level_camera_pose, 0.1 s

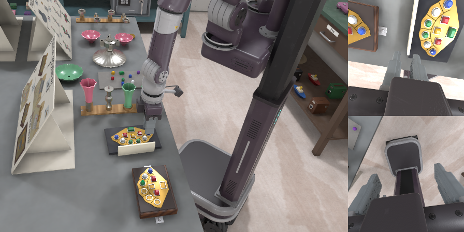R 132 572 1421, 0 100 0, 53 0 85, 94. L 19 776 815, 0 100 -2, -23 2 97, 20. Base. Camera 906, 9 66 75, 99 -13 0
R533643605500600500553500585094 L505694454500600498477502597020 B500500500

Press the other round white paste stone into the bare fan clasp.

L502692467500600500477500597020
